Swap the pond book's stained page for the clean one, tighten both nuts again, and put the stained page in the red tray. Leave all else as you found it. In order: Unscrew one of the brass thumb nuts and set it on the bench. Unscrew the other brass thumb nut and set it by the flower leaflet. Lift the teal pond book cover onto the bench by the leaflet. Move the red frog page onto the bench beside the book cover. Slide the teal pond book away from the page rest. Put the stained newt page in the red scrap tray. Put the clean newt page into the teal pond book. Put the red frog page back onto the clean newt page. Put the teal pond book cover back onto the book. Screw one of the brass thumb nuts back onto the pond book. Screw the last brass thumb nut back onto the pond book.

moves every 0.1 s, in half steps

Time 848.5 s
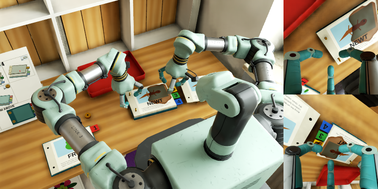C551 R529724443482598493407481469046t500469632i526516632m474515632e610675444 L485729431518598506593481531046t500531633i527485633m473484633e431663373

R494530496 L501506497
R499526496 L501504497
R499516498 L501502497
hold
hold
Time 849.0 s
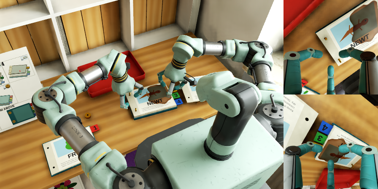C551 R529729443482598493407481469046t500469632i526516632m474515632e609678443 L485730431518598506593481531046t500531633i527485633m473484633e431664373

hold
R499508498 L499510498
R499520496 L501522497
R499532496502498499500 L502534499
R497534497 L502536499
R497532497 L502534499
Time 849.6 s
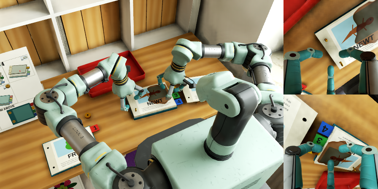C551 R529733443482598494407481469046t500469632i526516632m474515632e609681443 L486734431518598506593481531046t500531633i527485633m473484633e431668373

R497528497 L501528497
L501518497
hold
R494498496 L504498500501500502500
R489498494 L510496503
